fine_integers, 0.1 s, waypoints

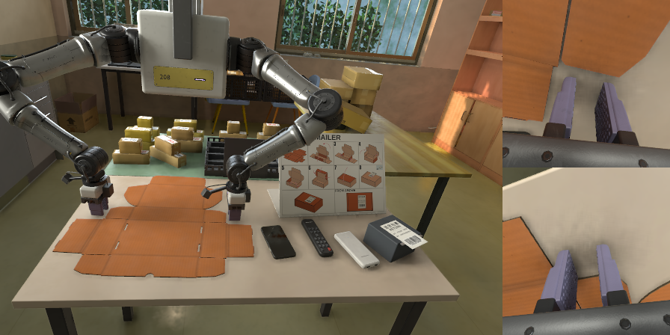R 357 -243 817, 0 0 -100, -100 10 0, 24. L 364 198 818, 0 0 -100, -100 -6 0, 24. Base. Camera 1216 137 1436, -88 11 -45, 7 99 9
35711,-24334,81717,-21089,23231,-36,2377,36421,19815,81761,22905,-21463,30,2379,0,0,0

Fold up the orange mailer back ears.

35677,-23191,81003,-20920,23414,-58,2377,36489,18532,81001,22904,-21465,31,2379,-15,22,-8
